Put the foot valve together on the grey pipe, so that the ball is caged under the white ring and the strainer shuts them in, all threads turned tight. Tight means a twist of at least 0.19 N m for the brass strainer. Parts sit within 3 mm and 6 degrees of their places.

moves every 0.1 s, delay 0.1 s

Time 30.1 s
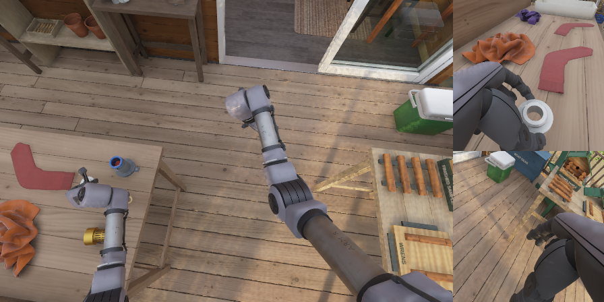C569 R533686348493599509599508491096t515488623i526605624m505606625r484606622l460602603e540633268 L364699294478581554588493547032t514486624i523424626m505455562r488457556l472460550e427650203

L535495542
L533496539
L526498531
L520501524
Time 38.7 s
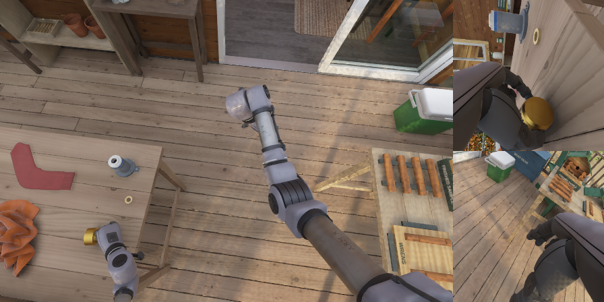C569 R533686348493599509599508491096t515488623i526605624m505606625r484606622l460602603e540633268 L380721246429571494518509402026t515483624i523427625m505456569r489460561l473462556e432643160

Lt502482497m500500497r500500497l500500498
L499499500500500499500
L498494500501500492500m500500497r500499497l500499498
L497487500501500484500
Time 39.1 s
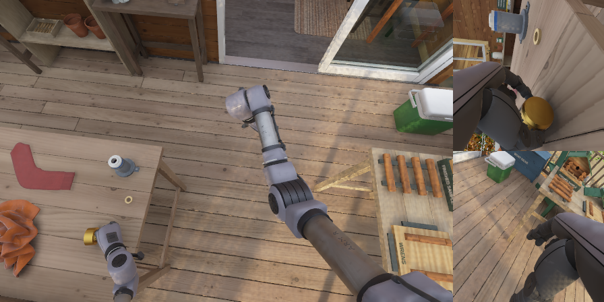C569 R533686348493599509599508491096t515488623i526605624m505606625r484606622l460602603e540633268 L380721246432573494518509402027t515483624i523427625m505456566r489460558l473462554e431642160

L495482500502500478500m500500497l500499498
L496480500502500476500m500499498r500499499
L496478500503500473500
L495478500503500471500m500499499r500498499l500499499
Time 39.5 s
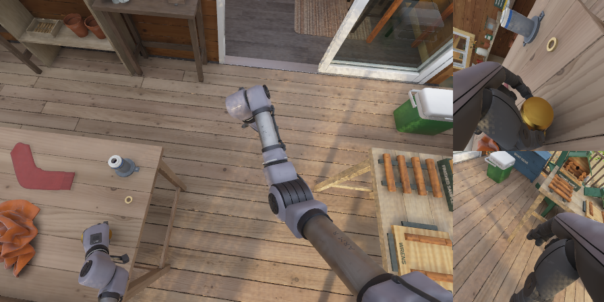C569 R533686348493599509599508491096t515488623i526605624m505606625r484606622l460602603e540633268 L379714246461592497520505402027t514483624i523427625m505455563r488458556l473461552e420635153

L495473500502499474500
L497466500501499482500
L500461505501497489500
L501459512500492495500
